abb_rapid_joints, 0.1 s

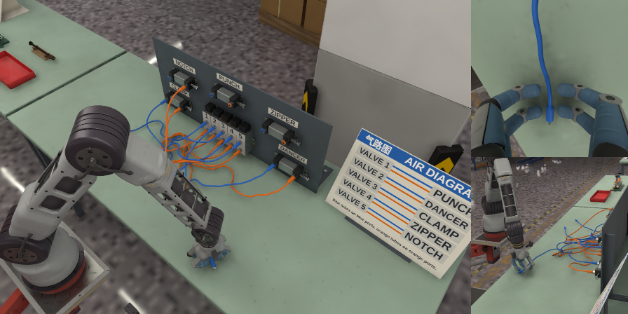R joints 46 35 121 16 28 -38, 623 -303 7, 6 13 -99, 92 -38 0, 21, tips 19 -19 131, 18 19 131, -18 19 131, -18 -19 131. Torso joints 402. Base. Camera 278 -740 1089, 50 45 -74, 65 -76 -2
MoveAbsJ [46.1,35.5,120.7,16.3,28.1,-38.4], vmax, fine, tool0;
g_MoveTo 21.4;
Set_thumb [18.5,-18.9,130.5];
Set_index [18.4,18.5,130.6];
Set_middle [-18.4,19.1,130.8];
Set_ring [-18.4,-18.7,130.5];
Set_torso [401.8];
Set_base [0.0,0.0,0.0];

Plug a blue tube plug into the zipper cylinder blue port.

MoveAbsJ [46.4,35.5,120.6,16.2,28.2,-38.6], vmax, fine, tool0;
g_MoveTo 22.0;
Set_thumb [18.8,-19.5,131.1];
Set_index [18.4,18.8,130.7];
Set_middle [-18.4,18.7,130.9];
Set_ring [-18.4,-19.4,131.0];
